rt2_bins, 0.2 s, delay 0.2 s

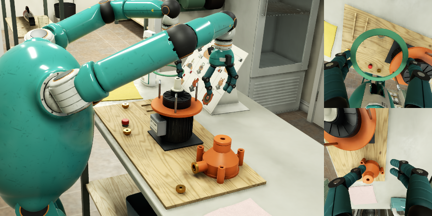R 559 -160 243, 0 -1 -100, 100 5 0, 55, tips 0 -37 146, 12 36 146, -12 36 146. L 494 116 231, -1 2 -100, 28 -96 -2, 125, tips 0 75 145, 12 -67 147, -12 -66 147. Base. Camera -228 -1359 813, 39 82 -42, 91 -42 4

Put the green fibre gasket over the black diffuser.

0 134 121 116 128 127 56 142 128 128 128 128 128 128 128 128 128 121 93 151 128 128 139 33 128 128 128 128 128 128 128 128 128 128 128 128
